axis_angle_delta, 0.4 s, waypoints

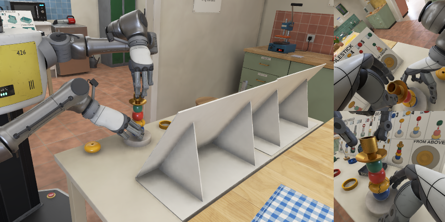R 557 128 43, 0 64 -77, 100 0 0, 77, tips 11 4 134, 26 98 136, 7 98 135, -11 43 72. L 574 156 187, 0 0 -100, -79 62 0, 33, tips 15 -26 134, 26 -75 136, 7 -75 135, -11 -44 72. Base. Camera 1055 -493 473, -45 80 -40, 86 51 5

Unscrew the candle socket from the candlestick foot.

right position: 0.0 0.0 0.0; gripper: 7.7; thumb: 0.0 0.0 0.0; index: 0.0 0.0 0.0; middle: 0.0 0.0 0.0; ring: 0.0 0.0 0.0
left position: 0.0 0.1 -0.8; rotation: -0.03 -0.02 -1.00 11.8; thumb: 0.0 0.1 -0.1; index: 0.0 0.0 0.0; middle: 0.1 0.0 0.0; ring: 0.0 -0.1 0.0
base: 0.0 0.1 0.1
